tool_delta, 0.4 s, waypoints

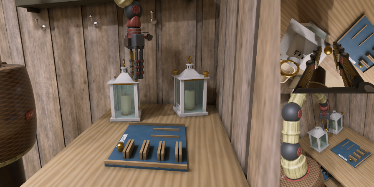R -26 138 1005, -1 100 -1, 56 0 -83, 34. Base. Camera 365, -1 22 97, 100 4 0

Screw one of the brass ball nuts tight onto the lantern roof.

R498501499500500465501 B500500500
